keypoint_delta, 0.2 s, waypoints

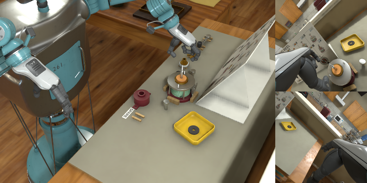R -247 629 640, 0 100 0, 83 0 -55, 96, tips 15 -12 123, 21 106 124, 4 106 125. L 147 776 1005, 0 100 0, -92 0 38, 36, tips 15 -11 112, 15 -82 113, 6 -43 74. Base. Camera 944, -2 68 73, 100 3 0

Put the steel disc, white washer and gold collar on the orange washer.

R500500501t500500500 L509498548505500501495500501t500500500i500500501m500500500 B500500500
